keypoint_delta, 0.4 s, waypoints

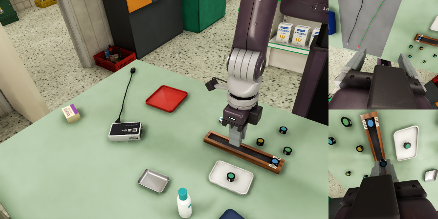R 136 493 444, 0 100 0, -60 0 -80, 20. L 412 344 304, 0 100 0, -83 0 55, 94. Camera 1381, -8 64 76, 99 12 0

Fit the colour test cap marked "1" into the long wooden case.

R566512468497499492505499502 L501500500499500499499500499
